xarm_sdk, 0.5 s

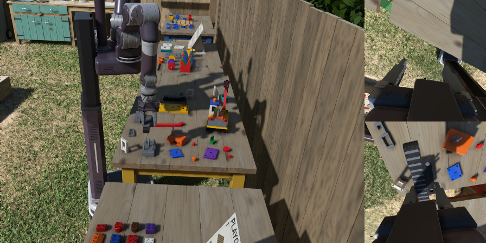R 115 -442 952, 1 0 -100, 96 -29 0, 46. L 208 514 1071, 0 0 -100, 0 -100 0, 94. Base. Camera -118 -1798 1677, 25 85 -46, 96 -26 4
right.set_servo_cartesian([114.7, -441.7, 952.0, 179.8, -0.4, 73.3])
right.set_gripper_position(418)
left.set_servo_cartesian([208.0, 514.2, 1070.7, 179.9, 0.1, 0.0])
left.set_gripper_position(850)
base.move(0.0, 0.0, 0.0)

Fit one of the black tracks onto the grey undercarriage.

right.set_servo_cartesian([53.9, -458.2, 886.7, 180.2, 0.0, 73.2])
right.set_gripper_position(327)
left.set_servo_cartesian([207.3, 513.8, 1071.0, 180.0, 0.0, 0.0])
base.move(0.1, 0.0, 0.0)
